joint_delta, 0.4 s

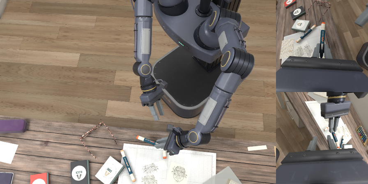R joints -40 72 -4 66 49 22 58, 529 308 142, 20 72 -66, 84 23 50, 36. L joints 38 49 4 72 37 46 50, 604 398 93, 52 -49 -70, -83 -49 -27, 15. Torso joints 508. Camera 798 672 1342, -20 -39 -90, -79 61 -8

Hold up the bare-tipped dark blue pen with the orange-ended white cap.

L608439584616491492284485
